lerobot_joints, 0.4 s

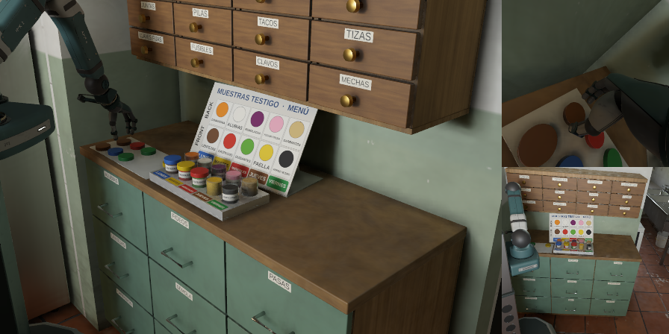R joints -80 43 115 -16 0, 141 533 890, 0 0 -100, 18 98 0, 57, tips 15 11 124, 21 82 125, 4 83 125. Torso joints 707. Base. Camera 1117 -1047 1500, -28 88 -38, 95 30 0
{"j1.pos": -79.7, "j2.pos": 43.1, "j3.pos": 115.3, "j4.pos": -15.6, "j5.pos": 0.0, "grip.pos": 59, "thumb_x.pos": 15.1, "thumb_y.pos": 10.8, "thumb_z.pos": 124.4, "index_x.pos": 21.4, "index_y.pos": 82.3, "index_z.pos": 125.0, "middle_x.pos": 4.0, "middle_y.pos": 82.8, "middle_z.pos": 125.3, "t1.pos": 707.5, "forward.pos": 0.0, "left.pos": 0.0, "turn_left.pos": 0.0}

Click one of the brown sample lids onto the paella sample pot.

{"j1.pos": -79.5, "j2.pos": 44.9, "j3.pos": 114.6, "j4.pos": -16.8, "j5.pos": -0.1, "grip.pos": 59, "thumb_x.pos": 14.9, "thumb_y.pos": 11.3, "thumb_z.pos": 124.4, "index_x.pos": 21.3, "index_y.pos": 82.5, "index_z.pos": 125.0, "middle_x.pos": 4.0, "middle_y.pos": 83.1, "middle_z.pos": 125.3, "t1.pos": 707.5, "forward.pos": 0.0, "left.pos": 0.0, "turn_left.pos": 0.0}
